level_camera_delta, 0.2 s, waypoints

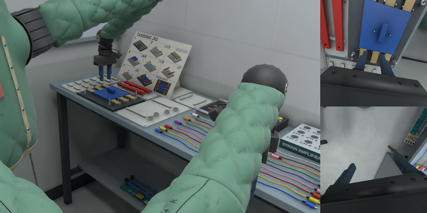R 210 428 637, 0 100 0, 19 0 98, 110. L -250 591 1723, 0 100 0, -69 0 -72, 36. Base. Camera 1500, 2 39 92, 100 -5 0

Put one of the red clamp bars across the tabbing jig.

R500500501 L550500515500500500500 B500500500
